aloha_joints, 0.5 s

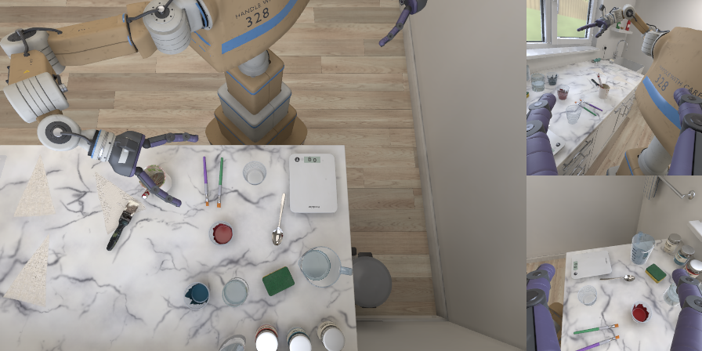R joints 87 122 -58 115 -55 45 171, 291 -483 1363, 72 49 -50, 55 -84 -3, 126, tips 0 -74 146, 0 74 147. L joints 55 37 -19 100 -80 47 161, 324 109 1368, -30 -95 -7, -92 27 28, 126, tips 0 75 146, 0 -74 147. Torso joints 686. Camera 534 -483 2028, -16 17 -97, 71 71 0
[0.955, 0.646, -0.338, 1.750, -1.393, 0.815, 2.816, 1.00, 0.000, 0.075, 0.146, 0.000, -0.074, 0.147, 1.515, 2.134, -1.012, 2.004, -0.961, 0.781, 2.987, 1.00, 0.000, -0.074, 0.146, 0.000, 0.074, 0.147, 0.686]

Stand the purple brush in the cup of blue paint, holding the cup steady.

[0.959, 0.646, -0.337, 1.750, -1.393, 0.815, 2.821, 0.87, 0.000, 0.062, 0.146, 0.000, -0.062, 0.147, 1.534, 2.153, -1.145, 2.075, -0.875, 0.685, 2.789, 0.87, 0.000, -0.062, 0.146, 0.000, 0.062, 0.147, 0.685]
